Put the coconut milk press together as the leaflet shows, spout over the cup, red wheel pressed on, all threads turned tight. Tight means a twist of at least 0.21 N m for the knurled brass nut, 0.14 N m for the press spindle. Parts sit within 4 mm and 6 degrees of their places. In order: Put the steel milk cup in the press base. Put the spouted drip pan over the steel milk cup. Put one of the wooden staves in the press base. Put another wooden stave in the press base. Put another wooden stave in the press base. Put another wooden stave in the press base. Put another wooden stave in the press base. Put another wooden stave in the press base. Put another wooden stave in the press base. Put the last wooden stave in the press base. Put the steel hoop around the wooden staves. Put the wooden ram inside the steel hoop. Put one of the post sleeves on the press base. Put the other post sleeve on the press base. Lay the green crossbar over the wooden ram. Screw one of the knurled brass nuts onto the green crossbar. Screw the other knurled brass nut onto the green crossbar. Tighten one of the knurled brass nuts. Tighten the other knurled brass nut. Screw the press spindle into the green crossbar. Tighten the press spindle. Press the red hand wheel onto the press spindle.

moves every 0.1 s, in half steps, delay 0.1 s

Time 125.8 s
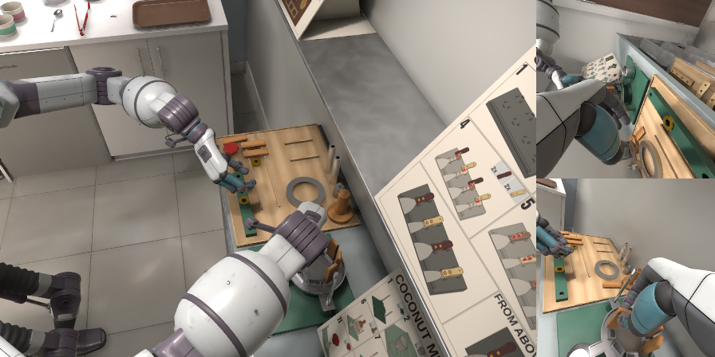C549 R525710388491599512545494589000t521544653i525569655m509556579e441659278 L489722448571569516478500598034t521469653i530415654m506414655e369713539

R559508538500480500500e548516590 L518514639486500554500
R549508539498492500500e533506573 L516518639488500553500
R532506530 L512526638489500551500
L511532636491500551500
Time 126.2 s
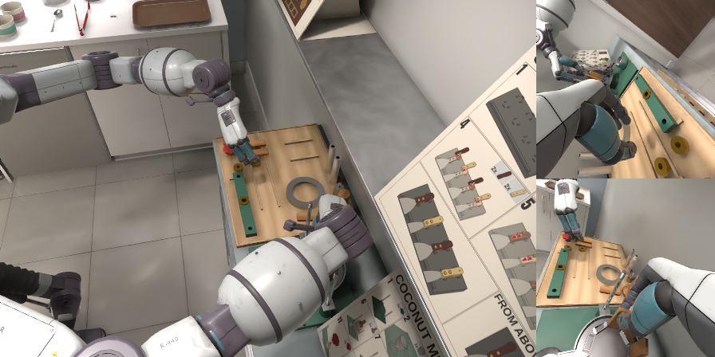C549 R536711395488599511529493596000t521544653i525569655m509556579e450663295 L492725476541591508478501598034t521469653i530415654m506414655e370703544

R504500501 L511534627492498547500
L510536613493498541500
L506542585495500532500
L505548552500500518500
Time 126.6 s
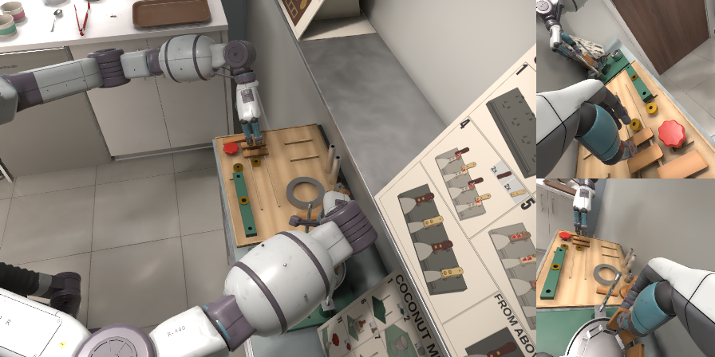C549 R538712396489599510529493596000t521544653i525569655m509556579e451663298 L492732501510600500478502598034t521469653i530415654m506414655e377699540

L503544523502500509500
L501526506
hold
L500500500
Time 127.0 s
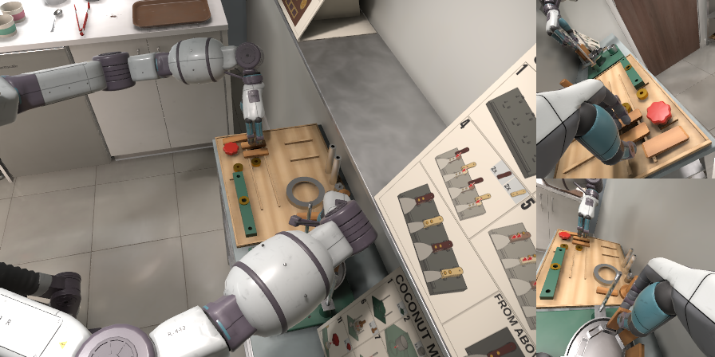C549 R538712397489599510529493596000t521544653i525569655m509556579e451663298 L492740508501600498478502598034t521469653i530415654m506414655e380700538

hold
R500502500502502500500 L502506500
R500504500502504498500 L502516500502498500500
R498506498503506497500 L502524500
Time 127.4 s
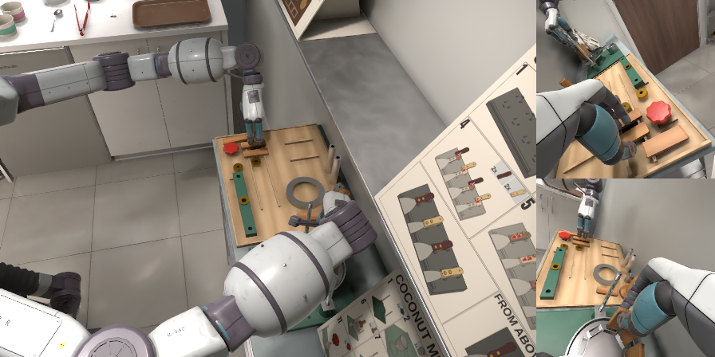C549 R538712397489599511529493595000t521544653i525569655m509556579e451663298 L492740508501600499478501598034t521469653i530415654m506414655e380700538

R498510498 L502524500502500500500
R500514498 L501518504
R502518502 L497510512
R502518502 L496504520
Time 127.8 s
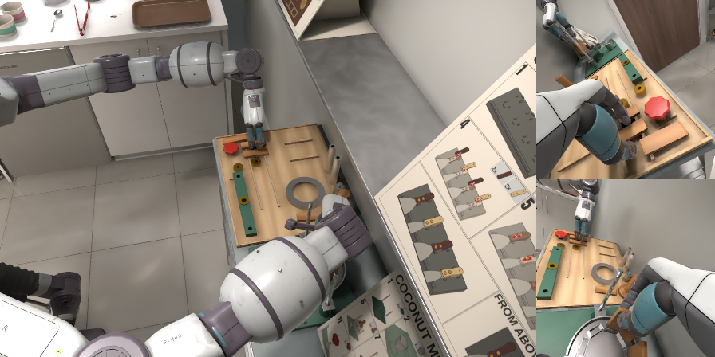C549 R538714396491599512532491594000t521544653i525569655m509556579e450665295 L492744509501600500478500597034t521469653i530415654m506414655e381702537

R500516502 L495502521
R498512500 L497502516i499500500
R500508500 L498500508
R500504500t502512497 L500500500m500501500
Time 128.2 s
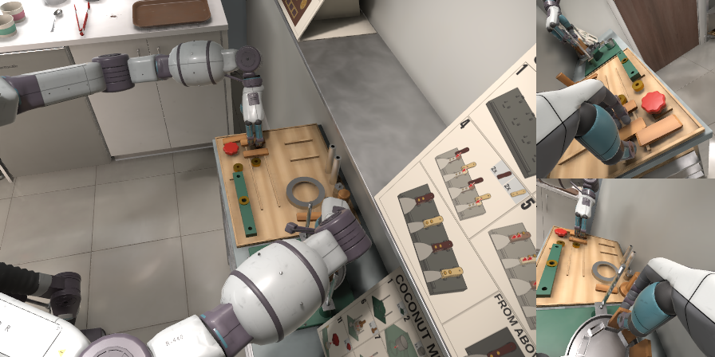C549 R538717396490599512532491594000t521544653i525569655m509556579e450666295 L492744512501600500478500597034t521469653i530415654m506414655e380702538

L502502492
L502506490
R500500500 L502510492
L500510498
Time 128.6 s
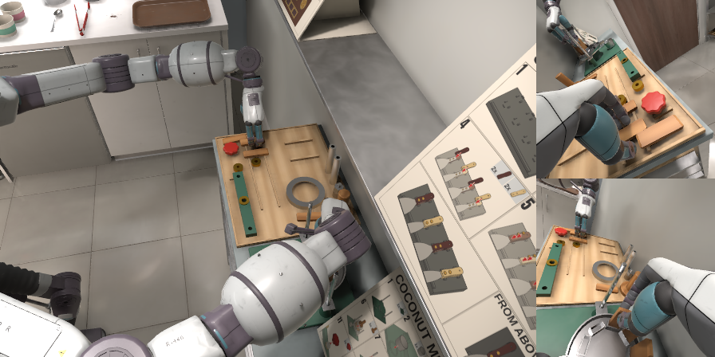C549 R538718396491599512532491594000t521544653i524569655m509556579e450667295 L492745511501600500478500597033t521469653i529415654m506415655e380702537

hold
L500502500
hold
hold
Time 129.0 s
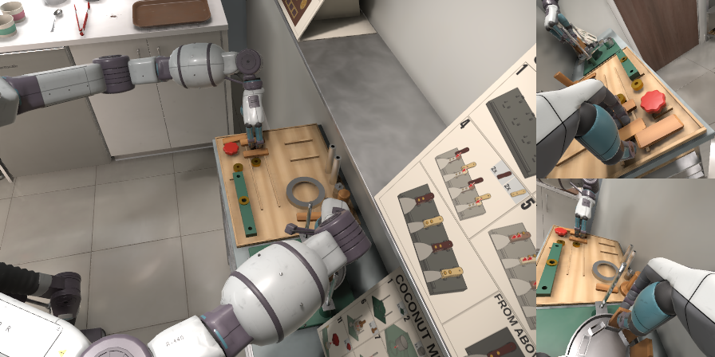C549 R538718396491599512532491594000t521544653i524569655m509556579e450667295 L492746511501600500478500597033t521469653i529415654m506415655e380703537

R500498500t501506498i501494498 Lt500497500i500502500m500503500
R500496500t500501500i500499500 L500502500t500495500i500504500m500505500
Rt500499500i500501500 Lt500495500m500505500
Lt500495500i500504500m500505500
Rt500499500i500501500 Lt500496500i500504500m500505500
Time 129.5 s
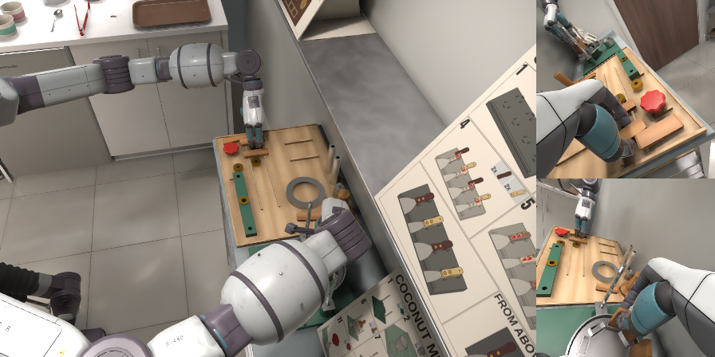C549 R538717396491599512532491594000t521542653i524571655m509556579e450667295 L492747511501600500478500597025t521464653i529418654m506420655e380703537

R500496500 Lt500499500i501500500m500501500
R500478500t500496500i499504500 Lt500495498i500502499m500501498
R498456500500502500500t501492500i499509500m500499506e499474496 L500498500t501490497i500504498m500502498e499492504
R485450493500510500500i499510500m500499505e491464475 L498476498t501488496i500507498m500504498
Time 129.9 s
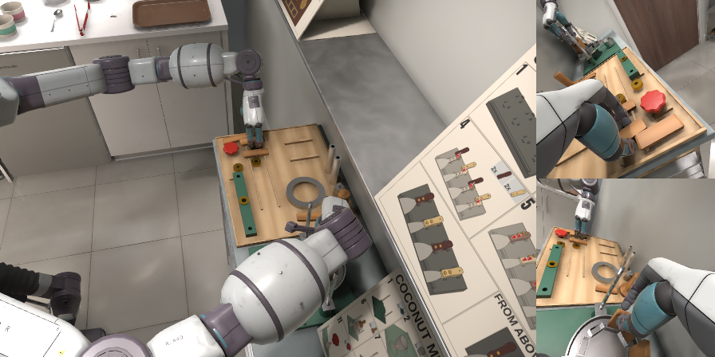C549 R538715396491599512532491594004t521540653i524573655m509556579e450666295 L492747511501600500478500597023t521463653i530419654m506421654e380703537

R469458481498520500500t500496500m500499509 L496452491501500496500
R441466462497536497500m500500505 L489444465503500488500t501490498
R418468453495550495500m500501505 L485450439505500479500
R408472461495556495500m500500503e432438399 L477456421506500471500
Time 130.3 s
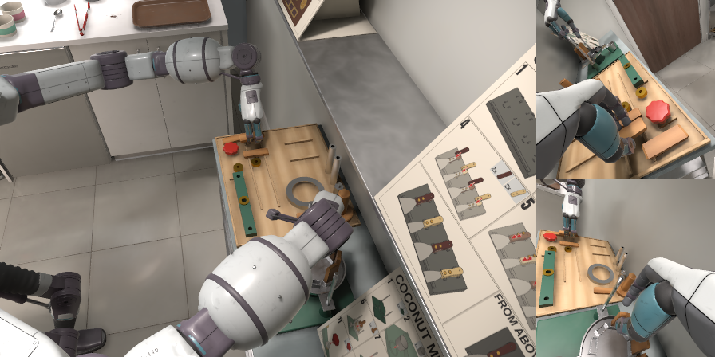C549 R531707392494599511549493587013t521534653i523582655m509554588e445658285 L491738507506600502478500597021t522462653i530420654m506421654e378700539

R414474483497554497500m500500503e446440429 L474458412505500466500
R422480501497554497500m500500503 L475462410505502466500
R428488521497554497500e484480482 L480468407506502464500
R433490536495554497500e507508506 L483470400506500462500
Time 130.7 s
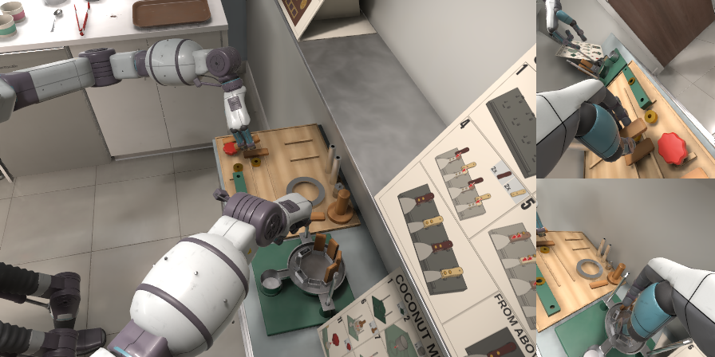C549 R513702388501600509578493562014t521534653i523582655m509554592e433647269 L487729489528596507478499598021t522462653i530420654m506421654e368702545

R432488546495556497500e526514530 L485472392507500459500
R429488552495560497500e539494556 L488478377509502451500
R433488551495556497500e541476564 L493482365510502445500
R450496540495544497500 L499488358511502441500
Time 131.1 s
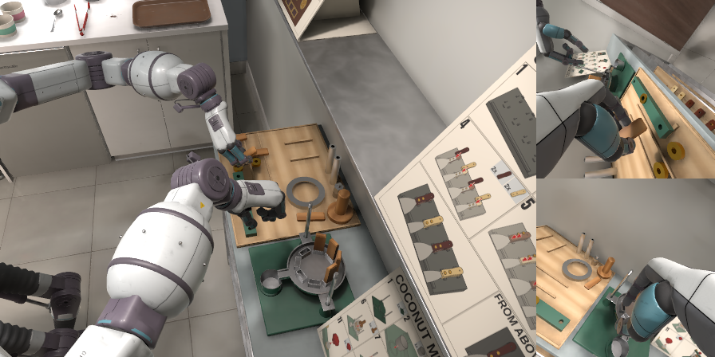C549 R499700396507600505596492527014t521534653i523582655m509555592e436648273 L486724466556582513478499597021t522462653i530420654m506421654e363705546

R471508522496528499500 L501496355511502439500
R488512508 L506498352513502439500
R500506500498504502500 L509496350513500439500
L508496352511500439500
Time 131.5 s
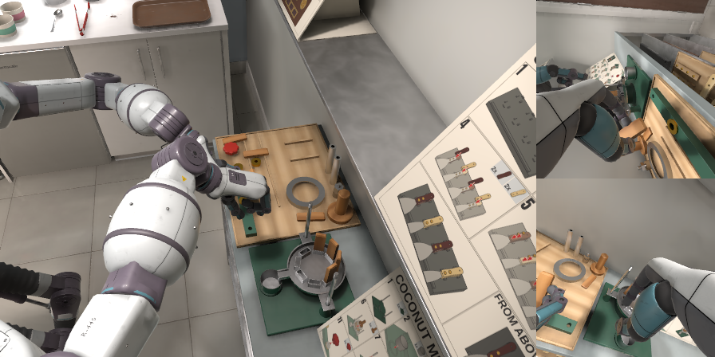C549 R494701400509600502599491511014t521534653i523582655m509555592e441645281 L488720438584551519478500598021t522462653i530420654m506421654e366720537

L507500358511500439500
L507500366513500443500
L510500379511500451500
R500500500 L511502406510500465500
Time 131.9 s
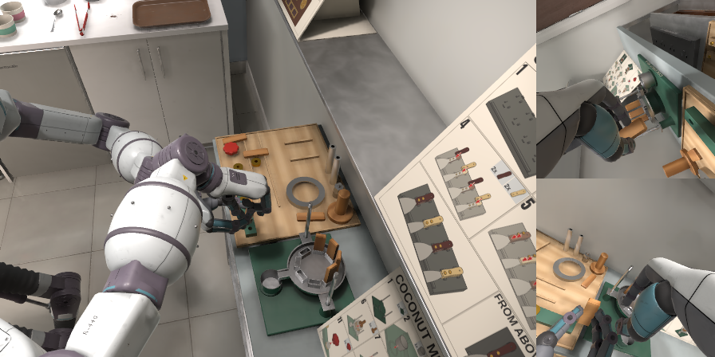C549 R494700400508600502599492511014t521534653i523582655m509555592e441645282 L490717407597510522478501598021t522462653i530420654m506421654e371749507

L508506438507500479500
L504504472
L501504494501500496500
hold
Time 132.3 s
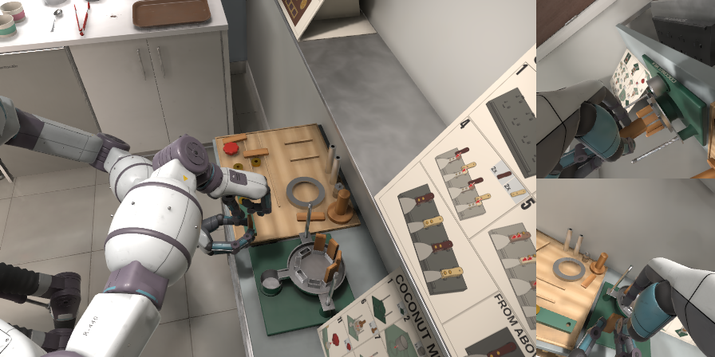C549 R494701400508600502599492511014t521534653i523582655m509555592e441645282 L491717399598500522478500598021t522462653i530420654m506421654e371755498

L502502500
hold
hold
L502502500
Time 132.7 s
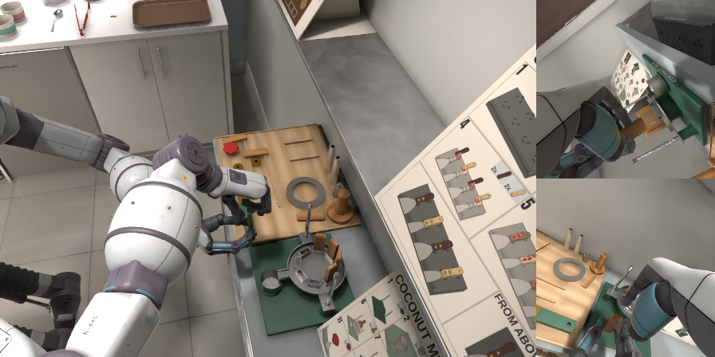C549 R494701400508600502599492511014t521534653i523582655m509555592e441645282 L492718399598500522478500598021t522462653i530420654m506421654e370755498

L502500500
hold
hold
hold
R500518502492500498500t500503500i500496500
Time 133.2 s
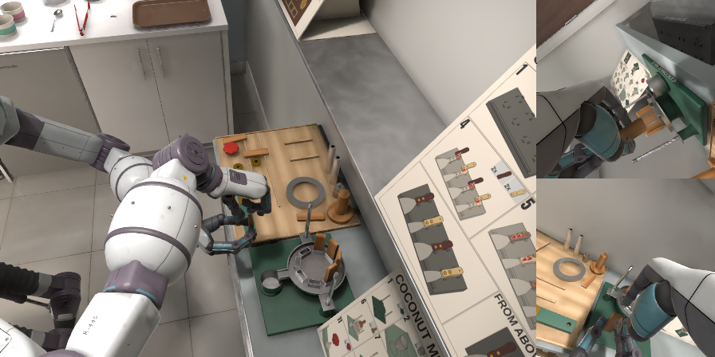C549 R494701400508600502599492511014t521534653i523582655m509555592e441645282 L492718399598500522478500598021t522462653i530420654m506421654e371755498

R499536504487500495500t500505500i500494500
R499540504489500495500t500505500i501493500
R502526502t500505500i501493500
R500512500t500505500i501493500
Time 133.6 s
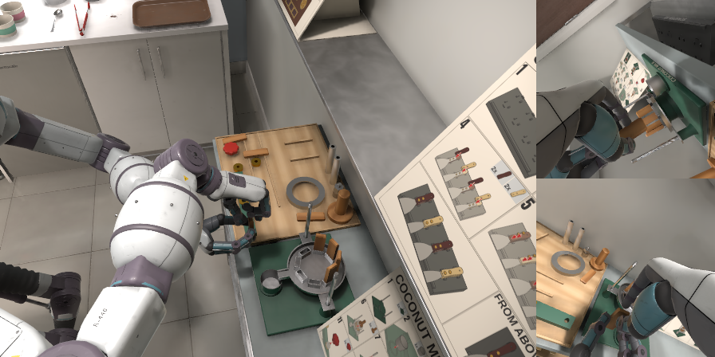C549 R494706401511599495599490511006t521539653i524575655m509555592e443646285 L492718399598500522478500598021t522462653i530420654m506421654e371755498

R498506498t500505500i501493500
Rt500505500i501493500
Rt500502500i500496499
Rt500506498i501492497m500500498
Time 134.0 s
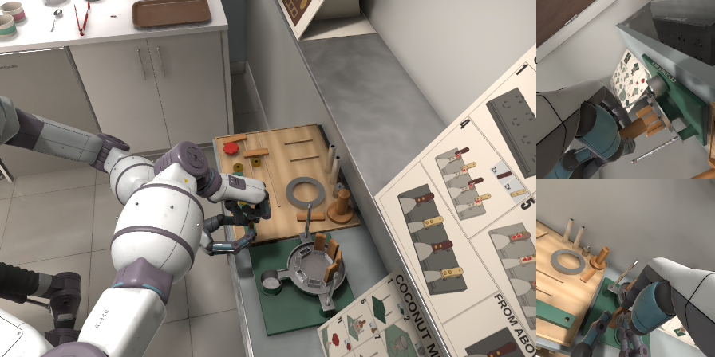C549 R494708400511599495599490511000t521543654i524570656m509555592e444647285 L492718399598500522478500598021t522462653i530420654m506421654e371755498

Rt501510496i502489495m500499496
Rt501512496i502488495
Rm500500496
Rm500500496 Lt500492498i499505499m500503499
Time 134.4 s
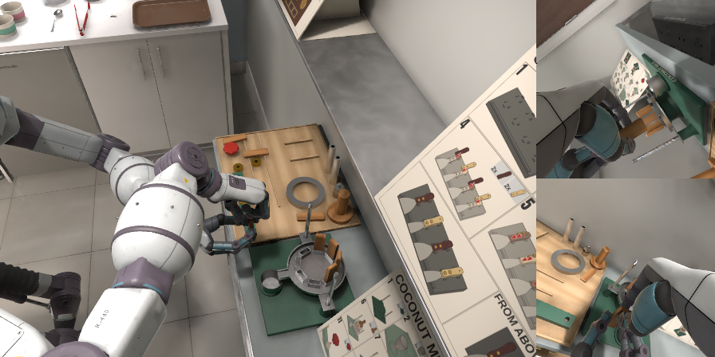C549 R494708401511599495599490511000t521544653i524569655m509554589e444647285 L492717399598500522478500598021t522462653i530420654m506421654e371755498

R500498502m500500496 Lt500497500i500502500m500501500
R500496502m500500496 L500498500t500501500i501500500m500499500
Re501492504 Li500499500
Rm500500496 Lm500499500
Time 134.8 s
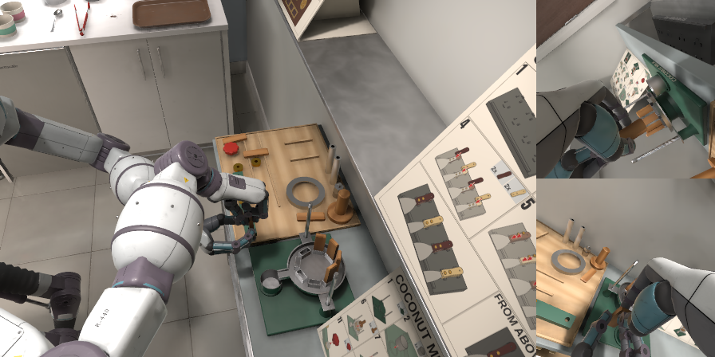C549 R494707401511599495599490511000t521544653i524569655m509554583e444647285 L492717399598500522478500598024t521464653i530419654m506420654e371755498

Lt500501500i500499500m500499500
R502500498 L498500500t500503500i500497500m500497500
R517502498500496500500m500501498 L479502495t501504500i500496500m500496500
R530504494500488502500 L460502495500500502500i500497500
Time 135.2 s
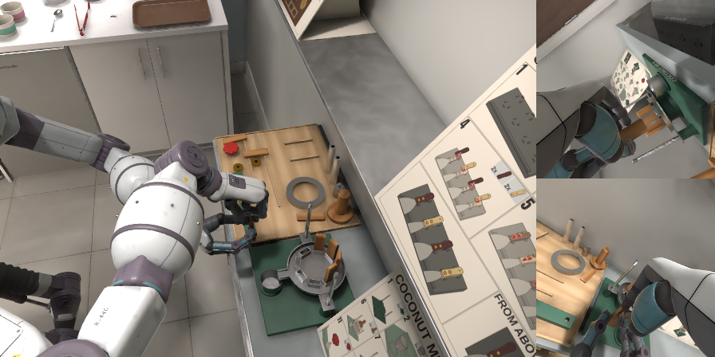C549 R494707401511599495599490512000t521544653i525569655m509554580e444646285 L492717399598500522478500598028t521466653i530416654m506418654e371755498

R536504483502476502500 L462502514498500510500t500503500i500499500m500498500
R536504469502462502500 L481500541495500521500i500501500
R543506454503448503500e457516427 L502498576492500537500
R549508447503440503500e453514426 L514498603489500551500
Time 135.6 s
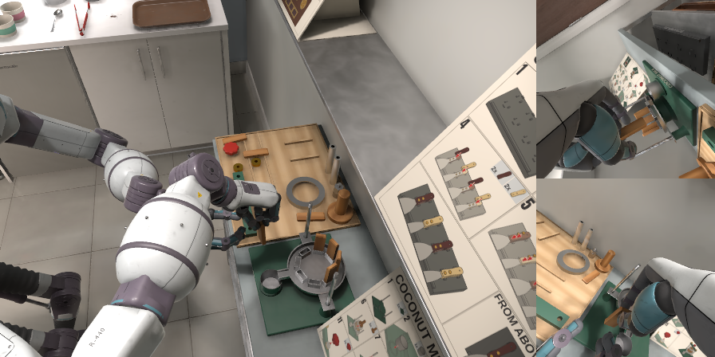C549 R501708397510599497595492531000t521544653i525569655m509555579e441649280 L485718404597510522478500598033t522469653i530415654m506415654e368754502

R551506446503438503500e457504437 L522498622487500557500
R548504449505440503500e467502454 L524498622487500557500
R547504453505444503500e476508468 L523498620487500557500i500499500
R545506455505448503500 L522502615488500555500
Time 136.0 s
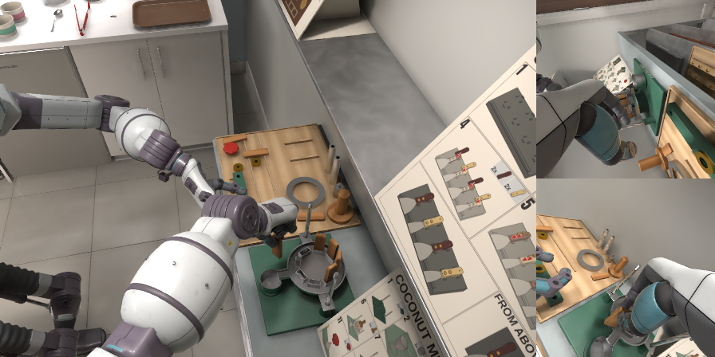C549 R511709387507600502574493567000t521544653i525569655m509555579e433649268 L488720427587546519478500598034t521469653i530415654m506415654e372733524

R547502455503448503500 L525498616488500555500e504410558
R545510455503448503500 L526508625487500559500
R546508457503448503500 L527508635487500561500
R555506465503458503500 L526514643487500561500
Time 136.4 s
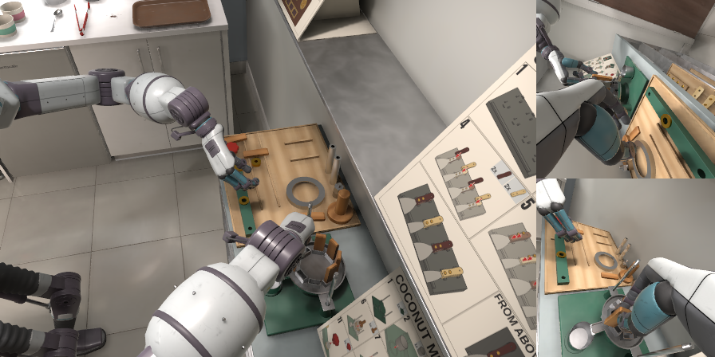C549 R521711377504600507541492591000t521544653i525569655m509555579e433657267 L492723454559580513479500598034t521469653i530414654m506415654e373711538

R559508472502470502500e534520542 L521522644487500561500
R558508480500484500500e530510539 L517528643487500559500
R550506488e522504531 L514532638490500555500
R528506494 L511538625491498551500
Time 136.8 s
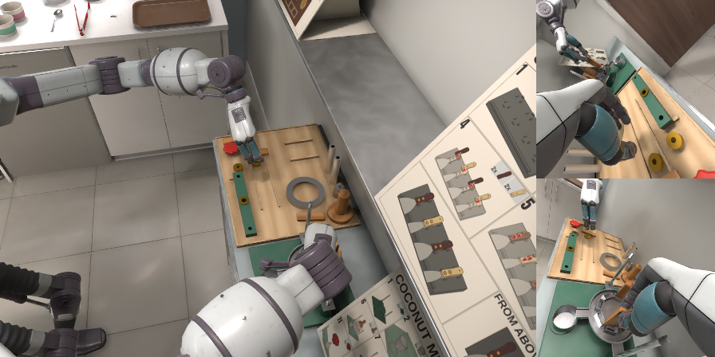C549 R532712373502600509528491596000t521544653i525569655m509555579e437660273 L494728479527596504479501598034t521469653i530414654m506415654e375705539

L511540607492498543500
L507548569496500528500
L504546536499500514500
L501532513
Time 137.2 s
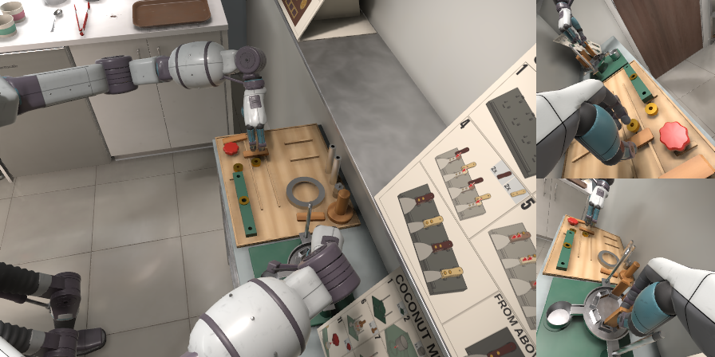C549 R534712373502600509528491596000t521544653i525569655m509555579e439661275 L494736497503600498479502598034t521469653i530414654m506415654e383702535

L501514504
hold
R500500500 L500502500502500500500
hold
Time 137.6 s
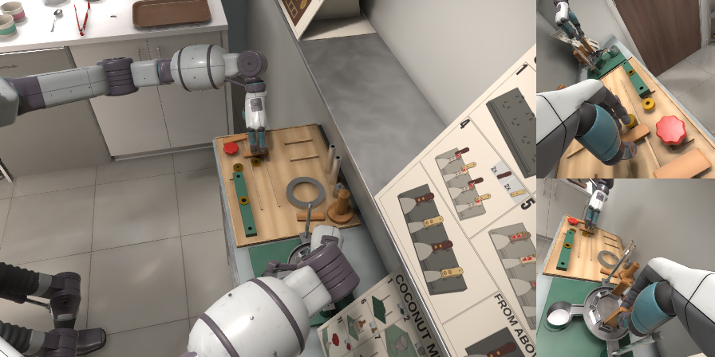C549 R534712373502600509528491596000t521544653i525569655m509555579e439661275 L494739498501600499479501598034t521469653i530414654m506415654e384703534

R502504502496504501500 L500514500
R501508504492506500500 L500524502502498500500
R501510506494504501500 L500528502
R499514504t503511497m500501500 L499522504
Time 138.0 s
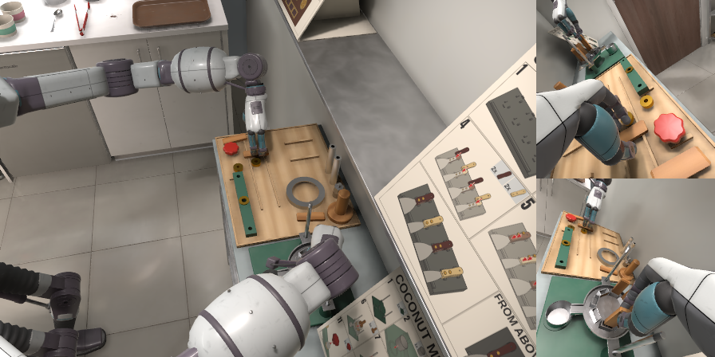C549 R534713373502600505530495595000t521544653i525569655m509555579e439660276 L494743498501600500478500598034t521469653i530414654m506415654e383704534

R500516500 L498512508
R500518498 L497504516
R500516498 L495502523
R500514500 L495502523m500499500
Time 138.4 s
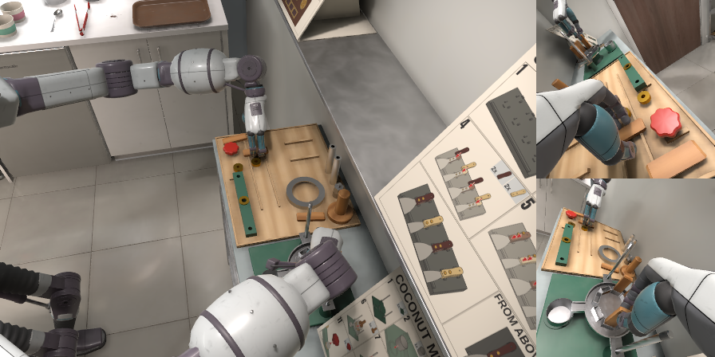C549 R534717373502600505531495595000t522544653i525569655m509556579e440661276 L494744500501600500478500598034t521469653i530414654m506415654e382705534

R500510502 L498502516
R500506502
L501502494m500500501
L503504488
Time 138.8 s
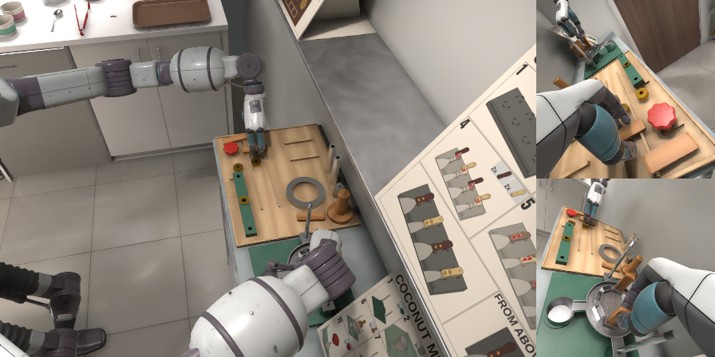C549 R534718373502600505531495595000t522544653i525569655m509556579e440662276 L493745503501600500478500598035t521469653i530414654m506414654e382704535

L503510488
L501514494
hold
R500500500
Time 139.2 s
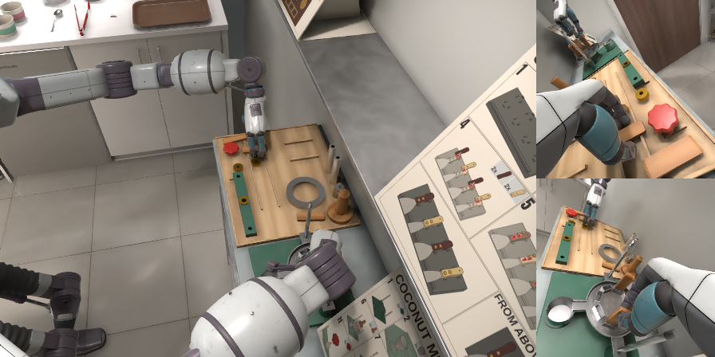C549 R534718373502600505531495595000t522544653i525569655m509556579e440662276 L494747501501600500478500598035t521469653i530414654m506414655e382705534

L500500500
hold
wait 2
L500500502
L498500502
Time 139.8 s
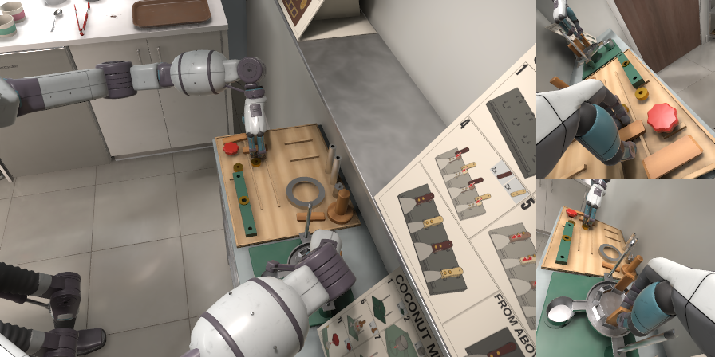C549 R534718373502600505531495595000t522544653i525569655m509556579e440662276 L494747501501600500478500598035t521469653i530414654m506414655e382706534

hold
hold
hold
R500498500t501506498i501495498 L502500500t500496500i500503500m500505499
Rt500499500i500499500 L504502501498502502500t500495500i500505500m500506499
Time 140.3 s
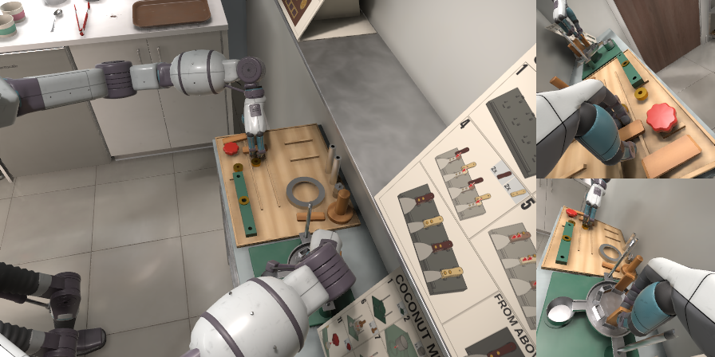C549 R534718373502600505531495595000t522544653i525569655m509556579e440662276 L493747501501600500478500598034t521469653i530414654m506415655e382706534

R500496500i500501500 Lt500495500m500506500
Lt500496500i500505500m500505500
Rt500499500i500501500 Lt500496500i500505500m500505500
R500496500 Lt499500500i500501500m500501500
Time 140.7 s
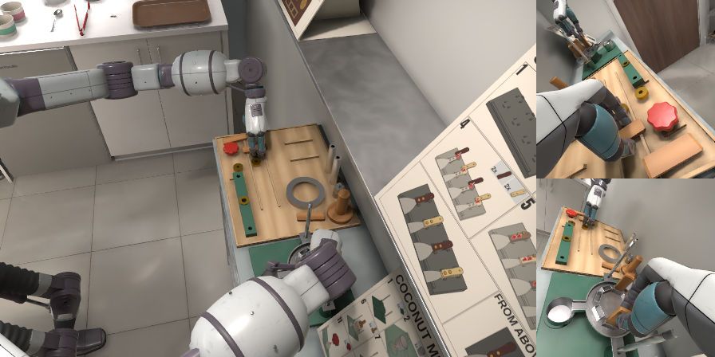C549 R534718373502600505531495595001t522542653i524571655m509556579e440662276 L494747501500600499479501598023t522465654i530420655m506421655e383706534

R500480500t500495500i499505500m500500501 Lt500495498i500502499m500501499
R500462502500502500500t500492500i499510500m500501504 L500496498t501490497i500504498m500502498
R493454505500506500500i499510500m500498508e497472495 L498476498t501487497i500506498m500504498
R483458511502512500500t500497500m500496507 L497454493501500496500t501489497e495480515
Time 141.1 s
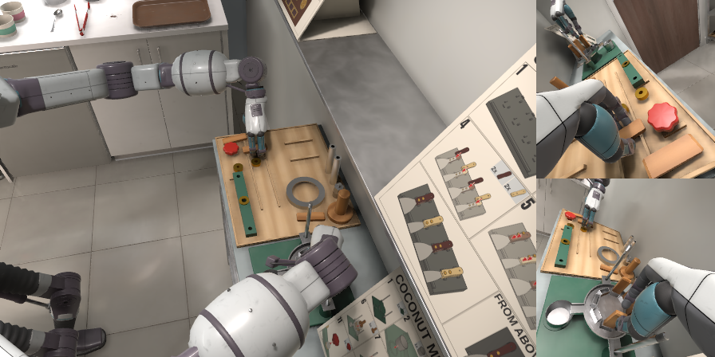C549 R534713373502600505531495595011t521536653i524578655m509556582e439661276 L494747501500600499479501598022t522463653i530421654m506422654e383706533

R467466521503526503500m499499507 L490444471503500486500
R451472534505540503500m499500506 L483448447505500479500
R440472540507548504500m500501504e471458465 L476452423506500471500
R437474543507550504500m500500503e472454471 L474454414508500465500
